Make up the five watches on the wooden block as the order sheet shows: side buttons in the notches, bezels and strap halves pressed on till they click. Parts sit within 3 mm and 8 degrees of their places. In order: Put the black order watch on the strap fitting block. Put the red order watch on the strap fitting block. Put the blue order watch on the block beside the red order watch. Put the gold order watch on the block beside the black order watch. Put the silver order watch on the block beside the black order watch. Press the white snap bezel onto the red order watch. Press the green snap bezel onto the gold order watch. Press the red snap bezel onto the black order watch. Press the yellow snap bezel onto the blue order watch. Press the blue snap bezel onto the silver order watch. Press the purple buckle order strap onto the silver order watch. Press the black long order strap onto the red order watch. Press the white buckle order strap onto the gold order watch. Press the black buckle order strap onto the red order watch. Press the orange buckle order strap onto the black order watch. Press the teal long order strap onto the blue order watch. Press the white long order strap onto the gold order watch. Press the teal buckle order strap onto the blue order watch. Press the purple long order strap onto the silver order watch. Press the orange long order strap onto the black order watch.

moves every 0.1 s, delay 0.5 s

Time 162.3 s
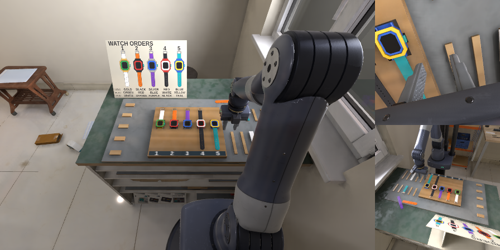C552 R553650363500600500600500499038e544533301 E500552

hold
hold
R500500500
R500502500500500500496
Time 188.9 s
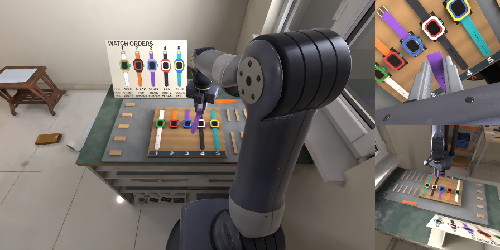C552 R512626365500600500595500469019e531530293 E500552

R501526507
R501522510
R501521512
R501517511
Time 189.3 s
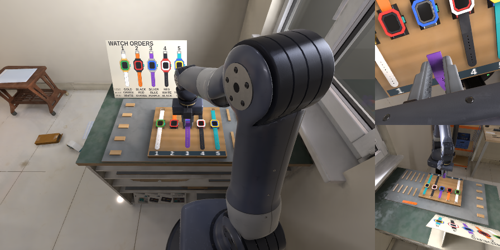C552 R501637358501600500600499499019e526530292 E500552

R501513509
R501507505
hold
hold
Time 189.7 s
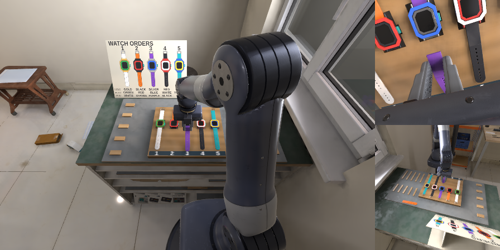C552 R502648361500600499600500498019e524534300 E500552

hold
hold
hold
R502500499
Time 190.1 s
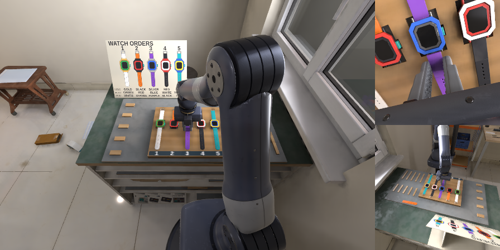C552 R502653365500600499600500498019e522537306 E500552

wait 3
R500503499
R500507499
R500510499
R500509499
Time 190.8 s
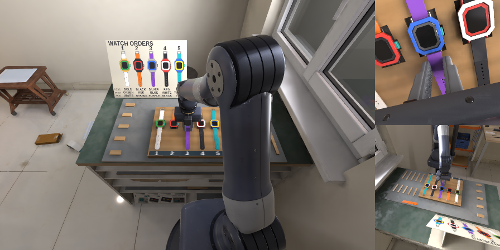C552 R502654364500600500600500498019e522537306 E500552

R500507499
R500505500500500500500
R500501500
R500497501
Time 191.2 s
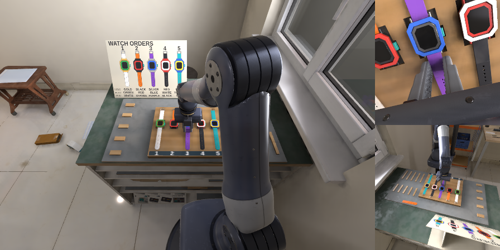C552 R502656364500600499600500498019e522538307 E500552

R500496501
R501497500
hold
hold
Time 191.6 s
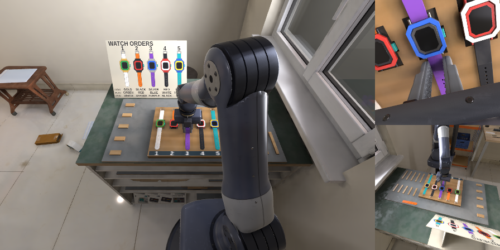C552 R501657364501600500600499498019e521539308 E500552

hold
hold
hold
hold
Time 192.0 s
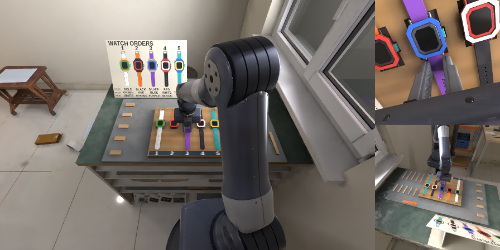C552 R502656365501600500600499498019e522538307 E500552

hold
R501501499
R501502499
R501502499
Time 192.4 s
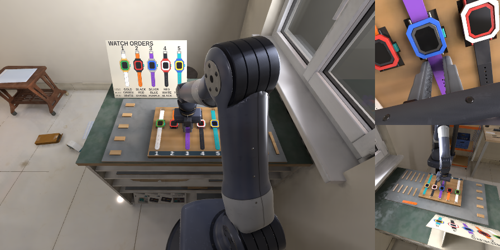C552 R502656365501600500600499498019e522538307 E500552

hold
hold
hold
R501500499500500500519
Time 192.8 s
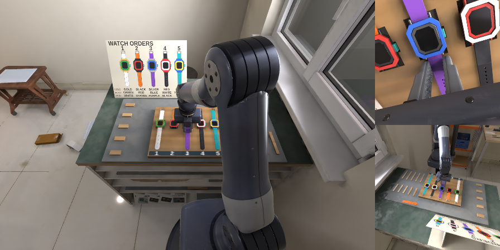C552 R502656365501600500600499498019e522539307 E500552

hold
hold
hold
hold
